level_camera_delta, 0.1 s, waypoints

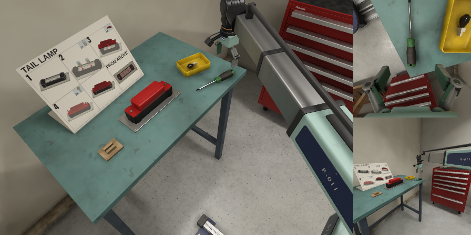R 169 627 809, 0 100 0, -50 0 86, 96. Base. Camera 733, -5 78 62, 100 7 0

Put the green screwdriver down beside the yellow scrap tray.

R500466500499500501500 B500500500
